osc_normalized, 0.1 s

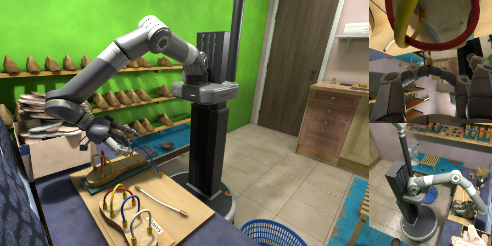R 545 124 134, -64 38 -67, -52 -86 0, 0, tips 0 -14 159, 30 94 176, 0 6 162, -30 95 176. Base. Camera 861 732 498, -66 -66 -36, -71 70 3

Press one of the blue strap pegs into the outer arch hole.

[0.025, -0.074, -0.032, 0.000, 0.000, 0.000, 1.00, 0.000, 0.000, 0.000, 0.000, 0.000, 0.000, 0.000, 0.000, 0.000, 0.000, 0.000, 0.000, 0.000, 0.000, 0.000]
